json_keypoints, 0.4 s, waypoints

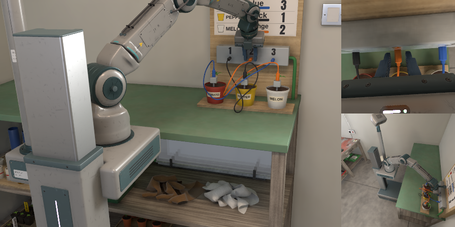R 743 -302 184, 47 2 -88, 2 -100 -1, 30. Base. Camera -915 -595 540, 88 35 -33, 35 -93 -4
{"arm": {"points": [686.2, -305.0, 289.9, 742.5, -277.7, 184.5, 743.3, -327.3, 183.8]}, "base": [0.0, 0.0, 0.000]}

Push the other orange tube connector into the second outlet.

{"arm": {"points": [656.9, -305.5, 328.2, 712.8, -258.1, 223.1, 714.4, -347.7, 221.8]}, "base": [0.2, 0.0, 0.000]}
